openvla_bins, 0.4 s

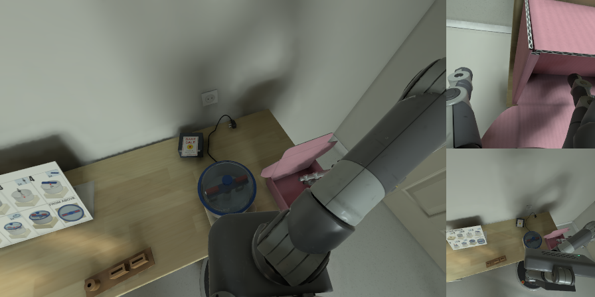R 457 120 924, -28 10 96, -88 36 -29, 152, tips 0 -91 177, 30 123 158, 0 89 178, -30 120 161. Base. Head -4 57. Camera 901, 0 -55 -84

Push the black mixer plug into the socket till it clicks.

128 118 113 128 127 127 225 128 139 128 128 128 128 128 116 128 128 129 127 128 128 128 128 128
